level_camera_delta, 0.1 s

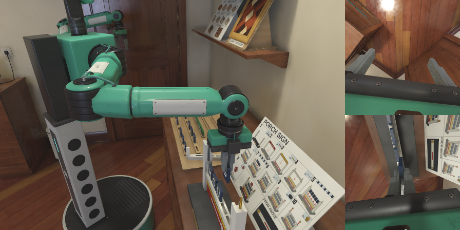R 139 441 532, 0 100 0, 99 0 12, 7. L -377 271 1684, 0 100 0, -67 0 74, 110. Base. Camera 705, -2 44 90, 100 5 0

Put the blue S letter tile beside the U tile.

R493534472499500500493 L500500500
